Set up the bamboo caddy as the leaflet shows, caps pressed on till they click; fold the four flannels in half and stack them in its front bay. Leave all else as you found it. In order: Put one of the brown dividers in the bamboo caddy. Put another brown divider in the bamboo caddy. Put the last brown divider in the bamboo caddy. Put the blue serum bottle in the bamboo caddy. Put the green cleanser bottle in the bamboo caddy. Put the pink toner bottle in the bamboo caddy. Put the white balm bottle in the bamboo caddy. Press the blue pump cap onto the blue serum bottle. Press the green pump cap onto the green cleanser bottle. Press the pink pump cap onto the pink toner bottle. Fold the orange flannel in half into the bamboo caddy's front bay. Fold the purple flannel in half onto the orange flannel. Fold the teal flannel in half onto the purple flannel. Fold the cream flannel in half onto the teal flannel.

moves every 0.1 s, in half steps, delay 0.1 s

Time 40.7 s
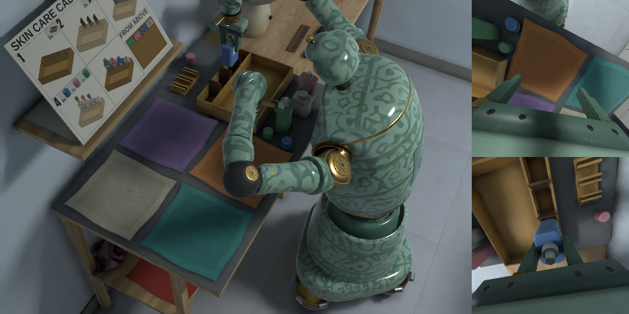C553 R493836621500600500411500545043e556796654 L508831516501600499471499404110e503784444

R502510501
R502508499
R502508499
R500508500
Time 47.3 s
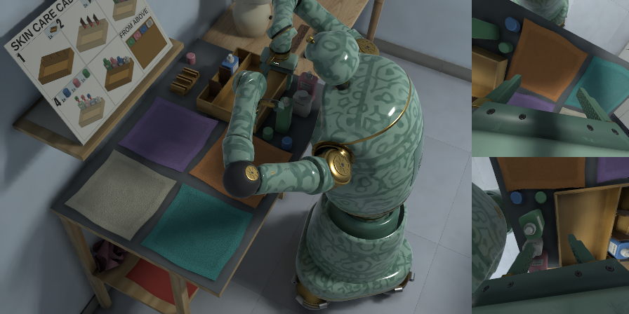C553 R533833572499600501406499535068e543795642 L508831516501600499471499404110e503784444

R527536468498498499500
R512550485
R505548495
R502536499
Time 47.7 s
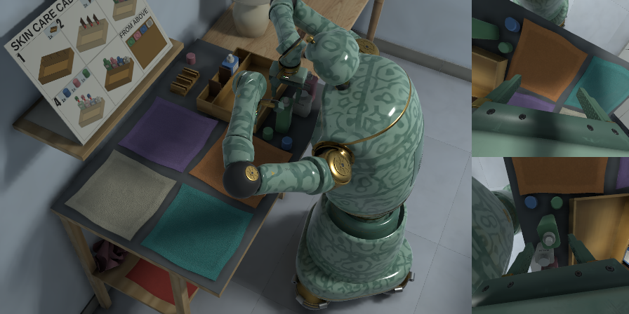C553 R539842565500600500406500533068e536802636 L508831516501600499471499404110e503784444

R502518499
hold
R500500500
hold
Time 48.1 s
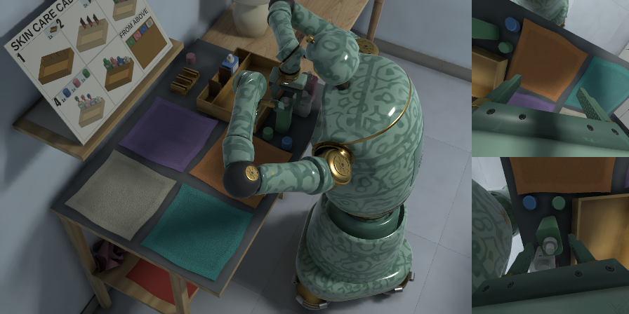C553 R539845565500600500406500533068e536803636 L508831516501600499471499404110e503784444

hold
hold
R502512501
R502528501
R502534501
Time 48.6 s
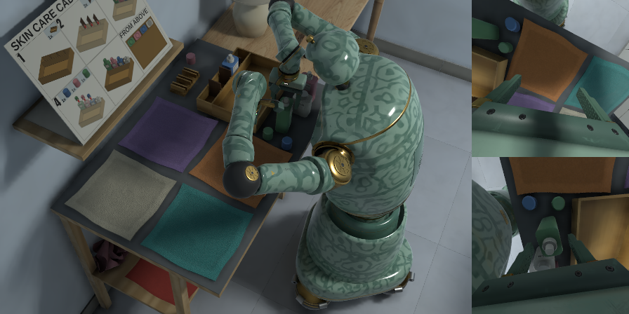C553 R539847565500600500406500533068e536804636 L508831515501600499471499404110e503784444

R502532501
R502520501
R502506501
hold
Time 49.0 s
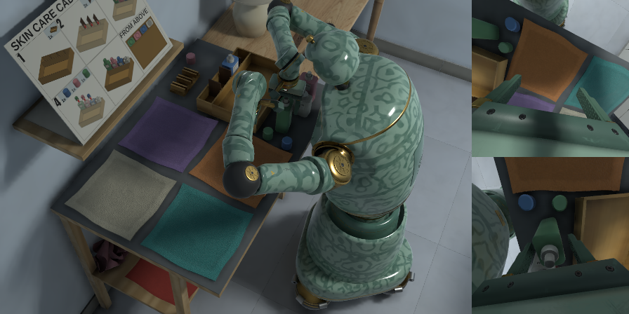C553 R539853565500600500406500533068e535808637 L508831516501600499471499404110e503784444

hold
hold
R500498500500500500493
hold
R502500501500500500493
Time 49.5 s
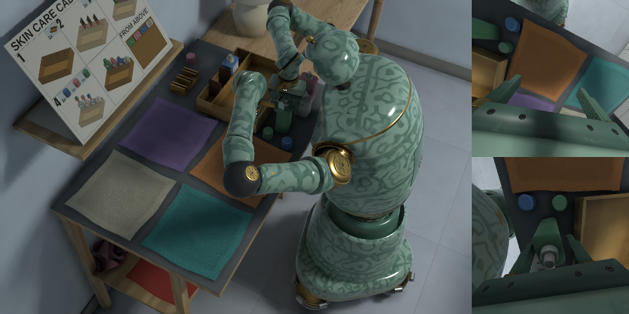C553 R539853565500600500406500533061e535808637 L508831516501600499471499404110e503784444

hold
R502500499500500500493
R501498498
R500498500500500500493
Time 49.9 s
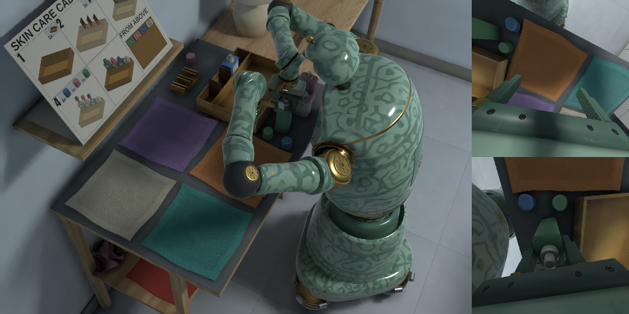C553 R539853565500600500406500533048e535808637 L508831516501600499471499404110e503784444

hold
R502500501500500500493
hold
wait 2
R500482500
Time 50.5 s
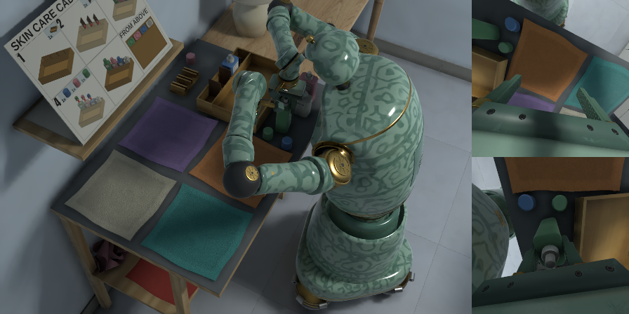C553 R539853565500600500406500533043e535808637 L508831515501600499471499404110e503784444

R500464500
R502446499
R500436500
R493432502e509462496
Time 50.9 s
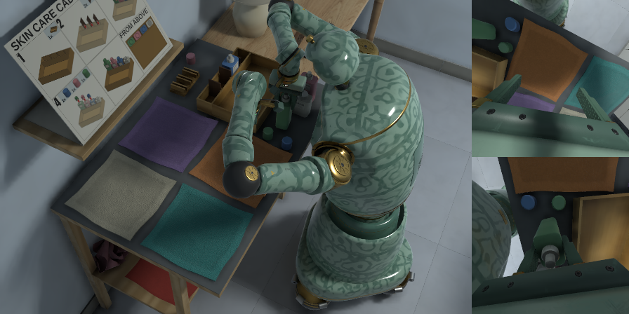C553 R539845565500600500405500533043e537801636 L508831516501600499471499404110e503784444

R484436504500502500500
R462454511500504500500
R441472519499506502500
R429484524499506502500
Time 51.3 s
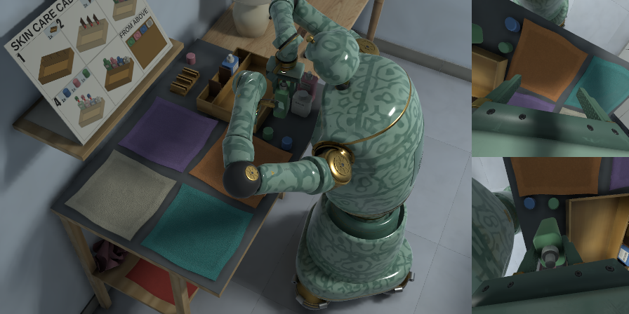C553 R535834566501600500406501534043e539796637 L508831515501600499471499404110e503784444

R427486524501506502500
R425486523501506502500
R425486523499506502500
R425486525500508500500
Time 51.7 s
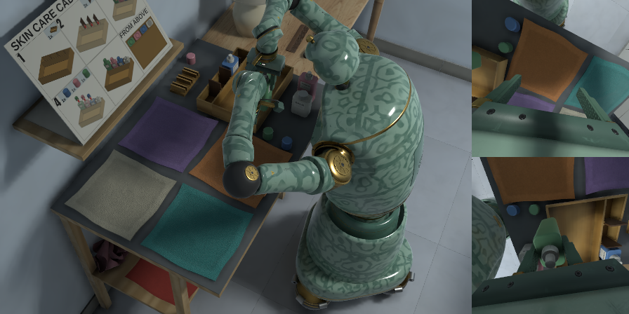C553 R519831571500600500408500538043e541793638 L508831515501600499471499404110e503784444

R425486525502508501500
R425486523501506502500
R425486523501506502500
R427488526499506502500
